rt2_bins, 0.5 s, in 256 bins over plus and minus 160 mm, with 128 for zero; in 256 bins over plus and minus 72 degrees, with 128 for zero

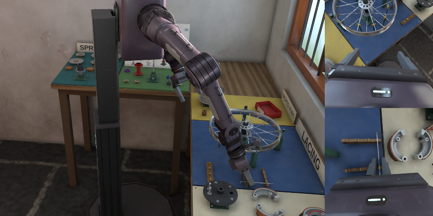R 405 -500 24, 43 -31 -85, -27 -94 21, 15. L 283 -49 176, 34 -56 -76, -86 -52 0, 110. Base. Camera -196 -1453 952, 21 84 -50, 98 -22 4

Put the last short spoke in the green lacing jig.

0 128 128 129 128 128 128 254 128 128 128 128 128 128 0 128 128 128
